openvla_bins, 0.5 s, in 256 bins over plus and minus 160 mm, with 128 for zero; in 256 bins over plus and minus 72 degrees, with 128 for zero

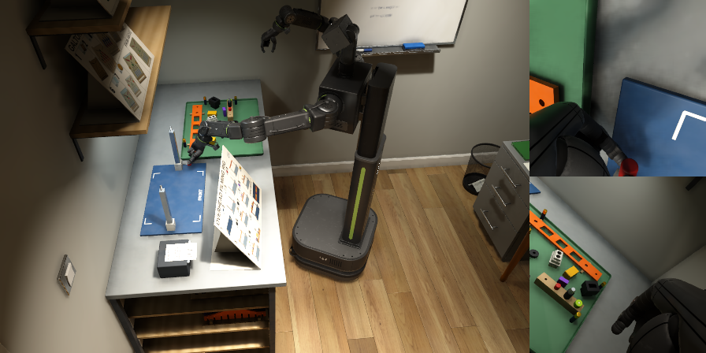R 18 -642 2209, 1 72 69, -100 4 -2, 18, tips 13 18 104, 13 61 106, 5 36 62, -9 34 55, -18 33 50. L -348 -64 2023, -61 79 -4, 3 -3 -100, 4, tips 13 -27 104, 13 -50 106, 6 -38 53, -9 -36 47, -18 -35 43. Base. Camera 1386, -2 -72 -69

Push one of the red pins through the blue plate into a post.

128 128 128 128 128 128 56 128 128 128 128 128 128 128 128 128 128 128 128 128 128 128 125 128 128 128 128 128 0 128 128 128 128 128 128 128 128 128 128 128 128 128 128 128 128 128 128
